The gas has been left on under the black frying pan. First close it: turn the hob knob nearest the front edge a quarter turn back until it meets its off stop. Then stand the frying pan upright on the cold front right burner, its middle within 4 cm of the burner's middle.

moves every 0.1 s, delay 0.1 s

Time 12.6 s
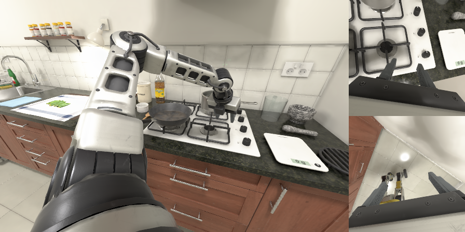C527 R611537197500600500545500411110e574498137 L553570381534586539577498436056e470503344

L455499508e449543503
L465501506e462550504
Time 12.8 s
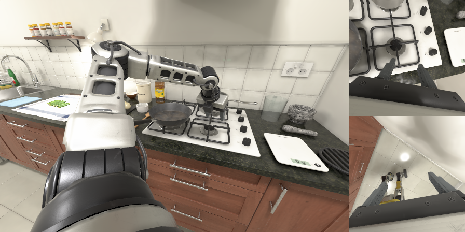C527 R611537197500600500545500411110e574498137 L543569383534586539576499436059e458508344

L475502505500501501500e476534500
L480501504e483506494
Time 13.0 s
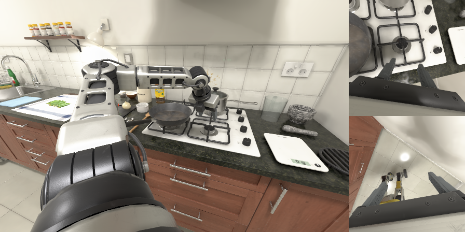C527 R611537197500600500545500411110e575498137 L536569384534586538576498435059e449519345

L479500503e484487489
L475500504500500501500e485475485
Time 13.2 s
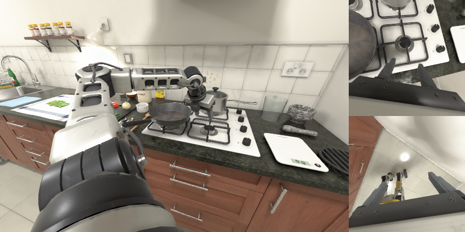C527 R611537197500600500545500411110e574498137 L532569385534586538576499435059e445521344

L463500507500501501500
L451499509
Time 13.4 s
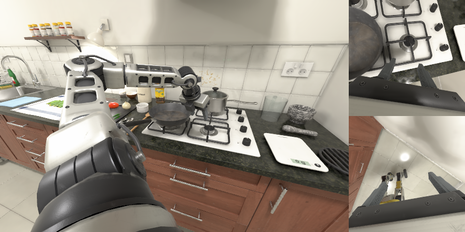C527 R611537197500600500545500411110e574498137 L526569386534586538575499434059e441516341

L446498510500501500500
L445499510500501500500
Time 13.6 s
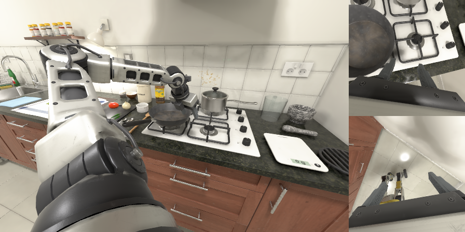C527 R611537197500600500545500411110e574498137 L515569388534586538575500434059e435510334

L446500511500501500500
L446499510500501500500
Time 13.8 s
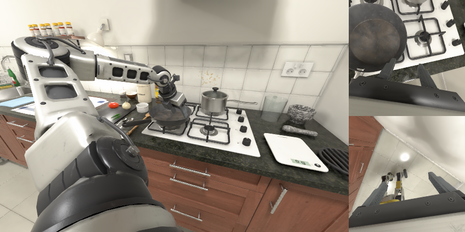C527 R611537197500600500545500411110e574498137 L503568390535586538574499433059e429506328

L446500510
L447501509501501501500
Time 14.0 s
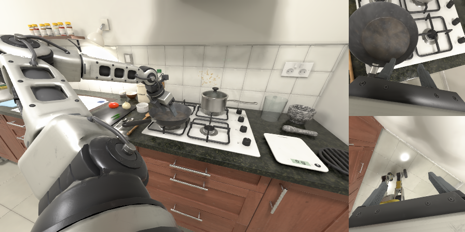C527 R611537197500600500545500411110e574498137 L491568392536586538574499433059e424506322

L450503508501502501500
L455503507
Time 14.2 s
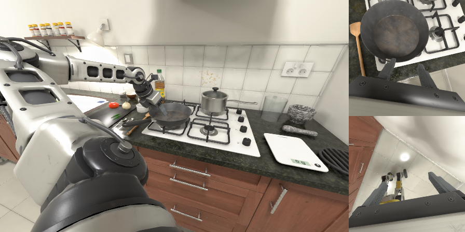C527 R611537197500600500545500411110e574498137 L480569394536585538573500432059e420507317

L463503506
L474503504
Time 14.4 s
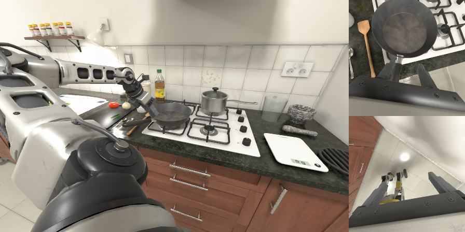C527 R611537197500600500545500411110e575498137 L469569396536585538573500431059e416511313

L486502502
hold
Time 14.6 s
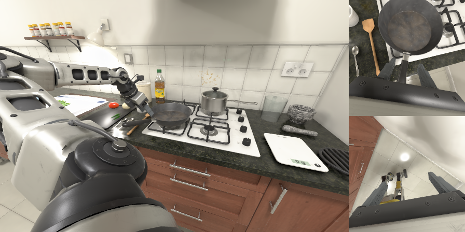C527 R611537197500600500545500411110e575498137 L466570396536585538573500431059e415511312

hold
hold
hold
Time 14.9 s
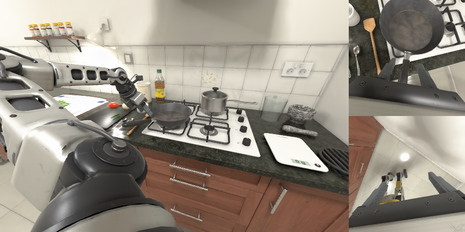C527 R611537197500600500545500411110e574498137 L465570397536585538573500431059e415511312

hold
L501500501
hold
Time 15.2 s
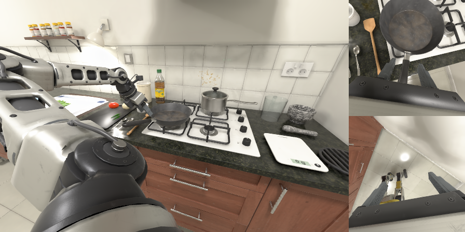C527 R611537197500600500545500411110e574498137 L465570397536585538573500431059e415511312

hold
L500501500
L502508502
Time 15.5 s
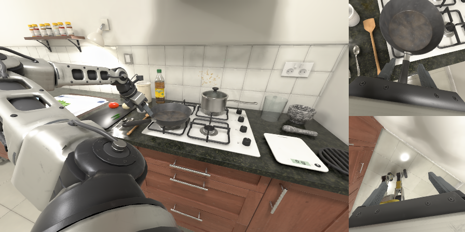C527 R611537197500600500545500411110e574498137 L465570397536585538573500431059e415511312

L504517504500500500496
L505524506
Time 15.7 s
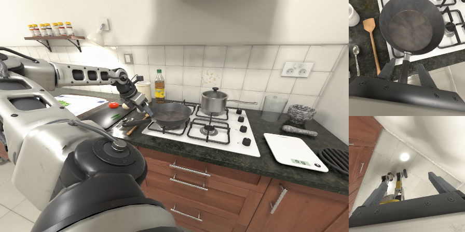C527 R611537197500600500545500411110e574498137 L466571397536585538573500431059e415512313

L505528507
L505526506
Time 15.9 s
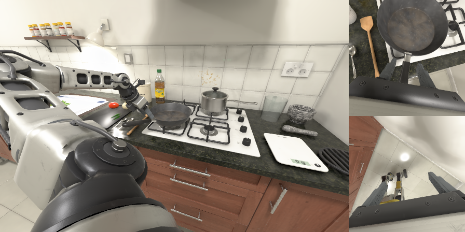C527 R611537197500600500545500411110e574498137 L467576398536586538573500431055e416513315

L505522505e503510510
L503517504
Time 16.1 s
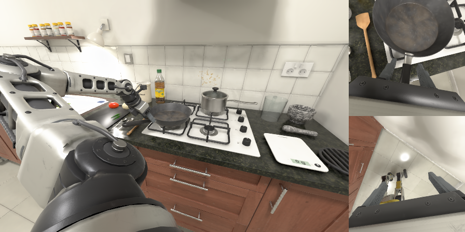C527 R611537197500600500545500411110e574498137 L468582400536586538573500431055e417515318

L502512503
L501506501
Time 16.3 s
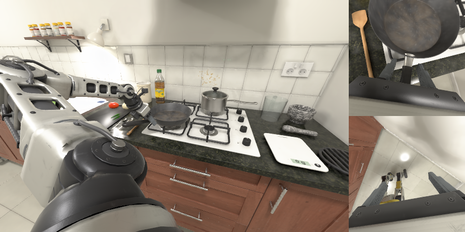C527 R611537197500600500545500411110e574498137 L469587401536585538573500431055e418517320

hold
L500500500
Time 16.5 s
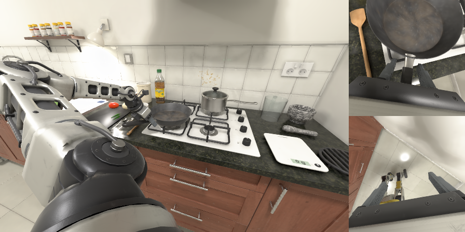C527 R611537197500600500545500411110e574498137 L469588401536585538573500431055e418517320

L500500500499500500460
L500500500499500500460
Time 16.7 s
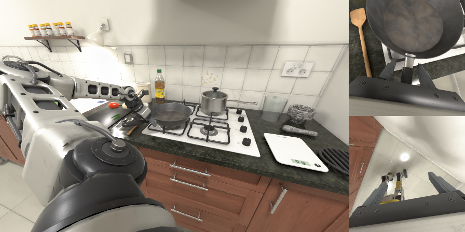C527 R611537197500600500545500411110e574498137 L469588401536586537573500431046e418517320

L500500500500500500460
L500500500501500500476
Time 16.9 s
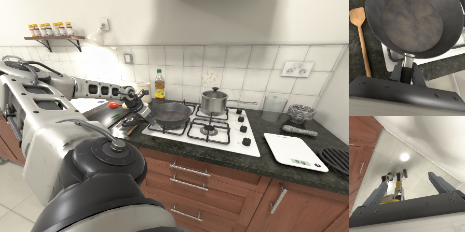C527 R611537197500600500545500411110e574498137 L469588401536586537573499431025e418517320

hold
L500500500500500500500
L500498500501500500500
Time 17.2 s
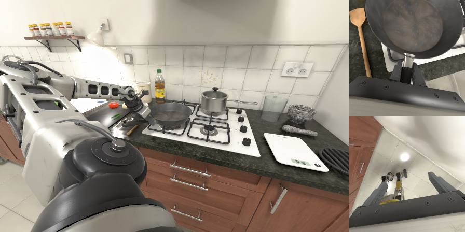C527 R611537197500600500545500411110e574498137 L469588401536586537573500431025e418517320

L500494501502500499500
L501488501503500498500
L501483501504500497500
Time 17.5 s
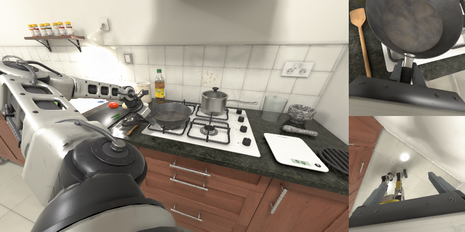C527 R611537197500600500545500411110e574498137 L469587401535586537573500431025e418516319

L503480501505500496500
L504477499
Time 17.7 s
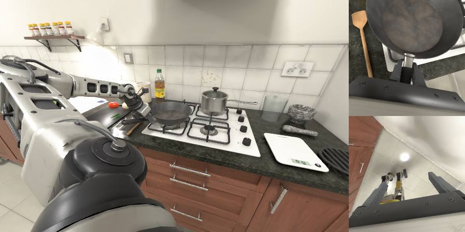C527 R611537197500600500545500411110e574498137 L469585401536585538573500431025e417516319

L506478498503500497500
L507482498
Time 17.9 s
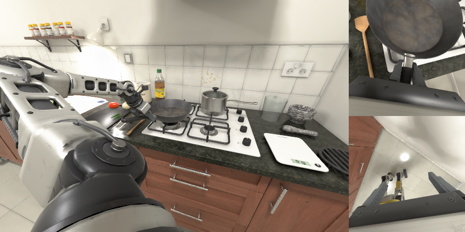C527 R611537197500600500545500411110e574498137 L470581401537584539573500431025e417515318

L506488498
L503493499
